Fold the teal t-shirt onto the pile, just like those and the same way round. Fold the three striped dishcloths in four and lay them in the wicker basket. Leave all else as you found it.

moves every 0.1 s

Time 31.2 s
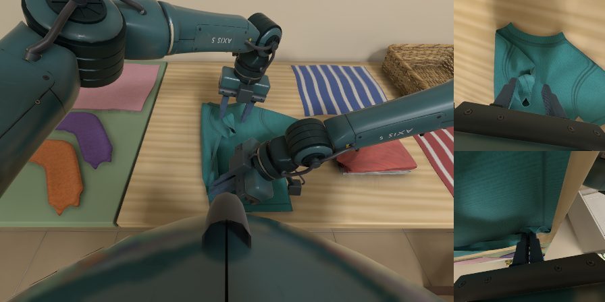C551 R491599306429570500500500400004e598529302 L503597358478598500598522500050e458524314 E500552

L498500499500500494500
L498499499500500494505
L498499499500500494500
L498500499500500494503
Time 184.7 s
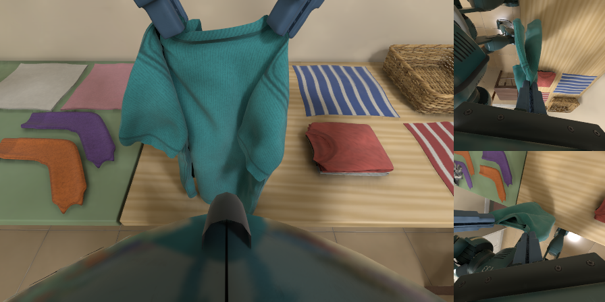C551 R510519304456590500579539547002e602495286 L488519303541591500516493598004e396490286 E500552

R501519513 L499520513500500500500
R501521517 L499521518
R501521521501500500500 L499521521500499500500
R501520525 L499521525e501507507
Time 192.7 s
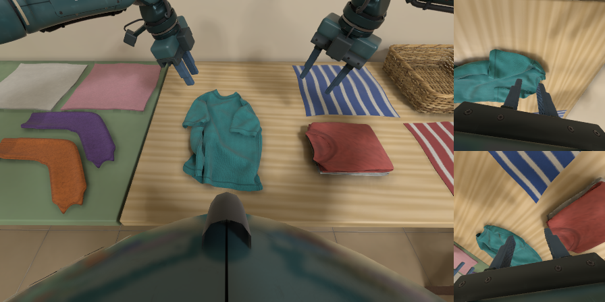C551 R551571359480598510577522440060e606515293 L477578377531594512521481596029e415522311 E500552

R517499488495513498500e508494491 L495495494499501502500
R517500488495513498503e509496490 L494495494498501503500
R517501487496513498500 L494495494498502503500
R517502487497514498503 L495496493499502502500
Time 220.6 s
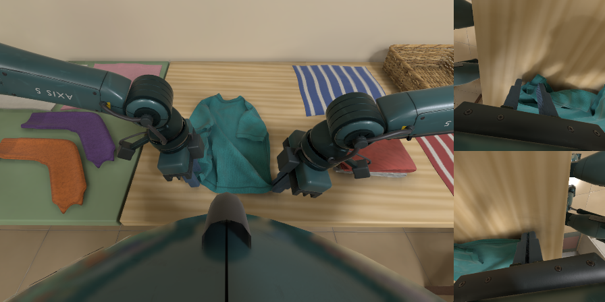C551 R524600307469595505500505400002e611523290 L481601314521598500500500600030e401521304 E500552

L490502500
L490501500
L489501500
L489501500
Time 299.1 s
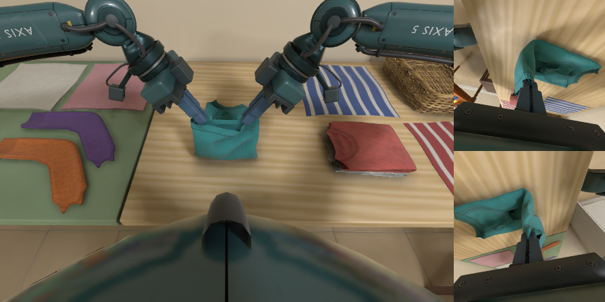C551 R507575334446584495497492400003e603523298 L487574334554584495503505600003e392525299 E500552

R501499527497500500500e488501509 L502500526497500500500
R502502526e488503509 L502501526498500500500
R502504526498501500500e486504510 L501503526498501500500
R502505525497501500500 L501505526498501500500
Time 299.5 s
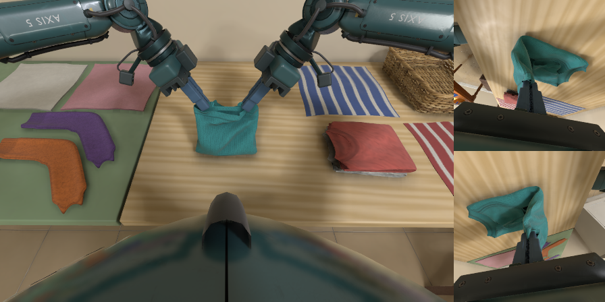C551 R508575346446583492497488401003e597524302 L488575346554584491503508600003e398527304 E500552

R502506524497501500500 L501507525498500500500
R501508523498500500500 L502508523498500500500
R501510522498500499500 L501510522498500500500
R501511521497501499500 L501512521497500500500
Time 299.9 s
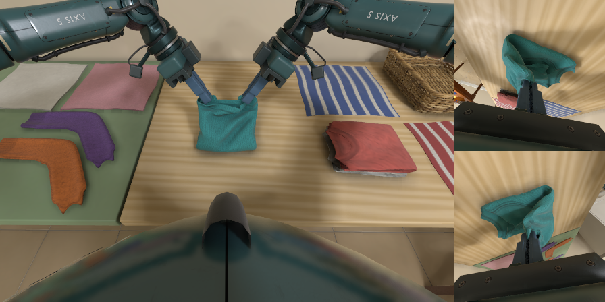C551 R509579355446583489497484401003e591527306 L489579356554583488504511599003e405530308 E500552

R501513519497501500500 L501513519497500500500
R501514517498500500500 L501514517498500500500
R501515515498500500500 L501515516498500500500
R501516514497501500500 L500517514498500500500
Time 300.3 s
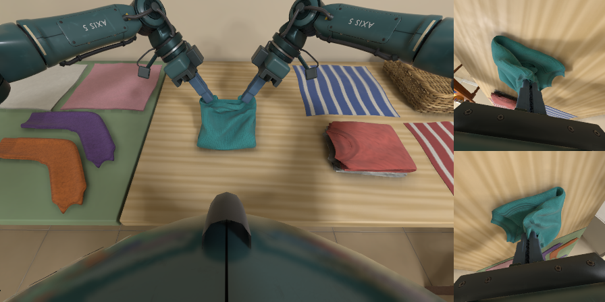C551 R509585362446583485496480402003e584532309 L489585363554583485504515599003e413534311 E500552

R501518512497501500500 L501518511498500500500
R501519509498501500500 L500519509498500500500
R501519507498501500500 L500519507498500500500
R501517505498500499500 L500517505498500500500
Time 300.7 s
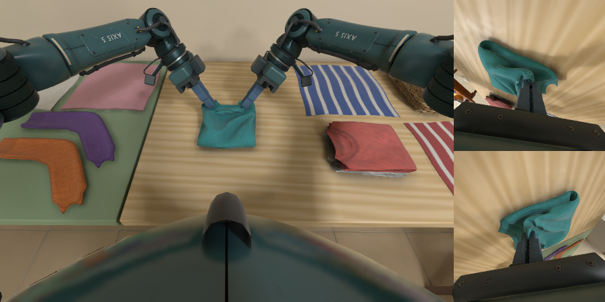C551 R510593366445582483495476403003e579537311 L489593367554582483504518598003e419539313 E500552

R500514503498500499500 L500514503498501500500
R500510501 L500510501
R500508500499500500500 L501508500499500500500
hold
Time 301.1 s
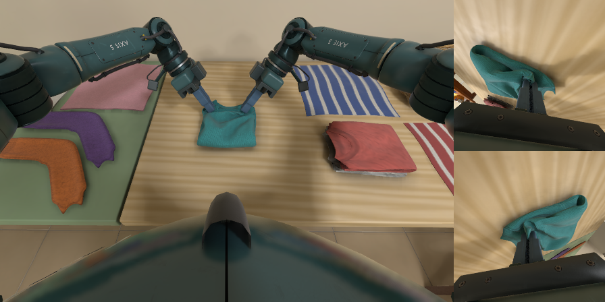C551 R510597366446582481495475403003e576540312 L489597367554582481505520598003e422542314 E500552

L500502500
R500500500
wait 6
R500500503 L500499503
R501500506500500501510 L500499506500500500510
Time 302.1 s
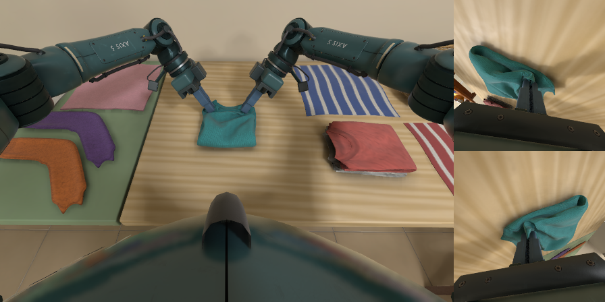C551 R510597367446582481495475403003e575540312 L489597368554582481505520598003e423542314 E500552

R500500507503500501509 L500500506504500500509
R500500505507500500509 L500500505507500500515e491494497
R500499505510500500500 L500499505509500500500
R500499505510500500510 L500499506510500500516
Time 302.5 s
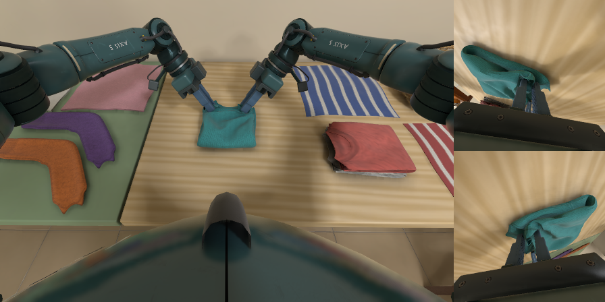C551 R510597369445583489495483402020e577540312 L489597370554583488505511599012e421541314 E500552

R500500505509500500500 L500501505510500500500
R500500505509500500500 L499500505509500500500
R501500506509500500500 L500501506508500500500
R501501508508500500500 L500501509508500500500
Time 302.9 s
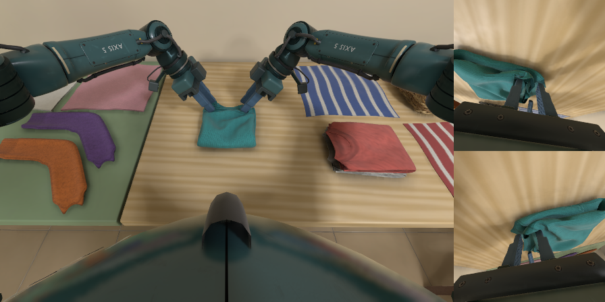C551 R510597372446584500495497400028e582539310 L489597373554584499505498600028e417540313 E500552

R500501509506500500500 L501502510506500500500
R500502509505500500500 L500502509505500500500
R500501510504500500500 L500501509504500500500
R500501509503500500500 L500500509503499500500
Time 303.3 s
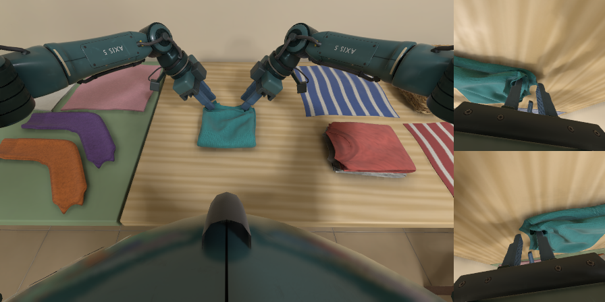C551 R510598376446584506495504400028e581539310 L489598377555584506505490599028e417540313 E500552

R500499509 L501499509502499500500
R501497508502500500504 L500497508502500500504
R500492506 L500492506
R500487503500500500509 L500487503501500500506
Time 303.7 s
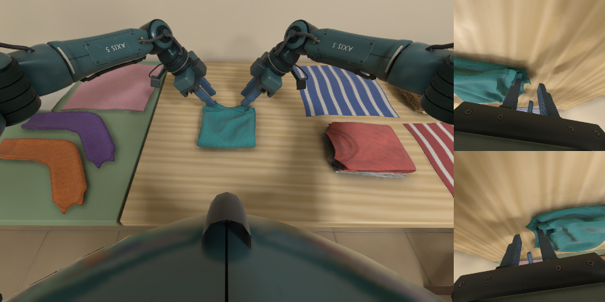C551 R510597379446583509495507400032e579539311 L490596380555583508504487599032e419540313 E500552

R500484498498500500500 L501484498498500500500
R500483494497500500504 L500483494496500500504
R499485489496500500500 L500484490496500500500
R499487488495500500500 L499488488496500500500
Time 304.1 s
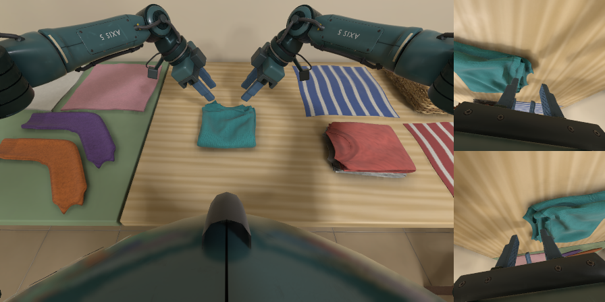C551 R510590377446584505495503400042e581535311 L490590378554584505504491600042e418537313 E500552

R500493492 L499493492497500500500
hold
hold
hold
